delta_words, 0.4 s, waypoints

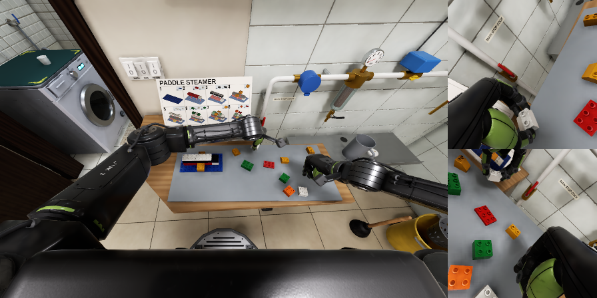R 324 539 268, 0 100 1, -18 -1 98, 0, tips 22 45 81, 18 48 125, 6 44 74, -10 40 66, -22 39 60. L 146 538 413, -2 100 1, -50 0 -86, 25, tips 15 -27 124, 24 -68 125, 6 -67 125, -10 -41 57, -22 -41 52. Base. Head 0 54. Camera 609, 0 81 59, 100 0 0

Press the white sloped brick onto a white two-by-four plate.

R right 0t500501501i500500500m500500500r500499501l500500501 L left 33 up 16 near 10 cw 30 close 15t503467487i498517495m499517493r499499499l500499499
